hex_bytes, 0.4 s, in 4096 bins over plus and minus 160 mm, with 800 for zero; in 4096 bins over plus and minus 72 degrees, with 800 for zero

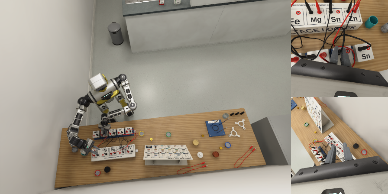R -451 1281 123, 57 78 -26, -41 0 -91, 23. L -496 1564 317, -15 79 -59, -97 0 25, 11. Base. Camera 2467, -5 91 42, 100 5 0

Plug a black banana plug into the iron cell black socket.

800800800800800800CAB7DA80782E800800800FEC800800800
